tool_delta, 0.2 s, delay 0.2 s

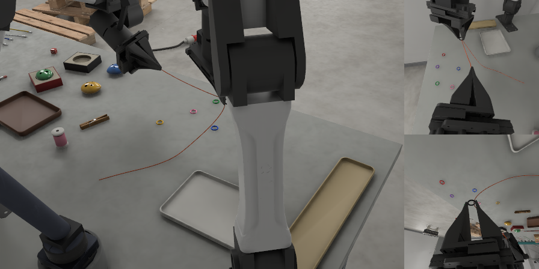R 27 447 697, -5 94 33, -85 13 -51, 17. L -115 407 771, 66 50 -55, -72 23 -66, 0. Camera 576, -3 61 79, 100 5 0

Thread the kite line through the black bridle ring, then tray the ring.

R521495419504489492498 L558536453511503510500
